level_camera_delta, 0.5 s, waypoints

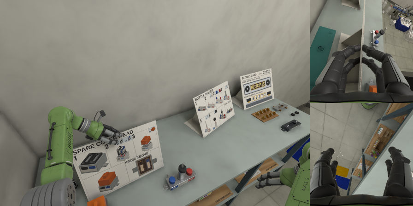R 491 624 248, 0 100 0, -78 0 63, 126, tips 18 -74 147, 18 74 147, -18 74 147, -18 -74 147. L -181 553 473, 73 67 16, 48 -32 -82, 0, tips 19 6 145, 18 -5 146, -18 -5 146, -18 6 145. Base. Head 4 36. Camera 1680, 0 59 81, 100 0 0

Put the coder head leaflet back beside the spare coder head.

R500500500500500500500i500500500m500500500r500500500 L484517530489496496500t500471480i500543466m500541466r500459468 B500500500
